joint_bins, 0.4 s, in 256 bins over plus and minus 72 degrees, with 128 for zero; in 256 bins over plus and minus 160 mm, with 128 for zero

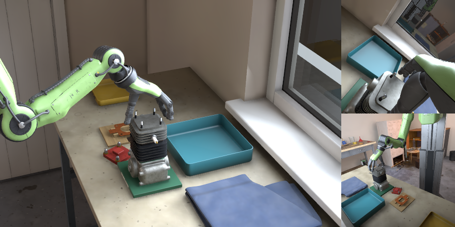R joints 9 15 104 -79 15, 523 -275 209, -3 -9 -100, 97 -25 0, 96, tips 15 -13 123, 21 104 125, 4 106 125, -12 107 121. Torso joints 856. Base. Camera -218 -1414 1039, 50 69 -52, 81 -58 1

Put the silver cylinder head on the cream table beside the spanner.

126 128 124 134 129 255 128 128 128 128 128 128 128 128 128 128 128 128 128 128 128 128
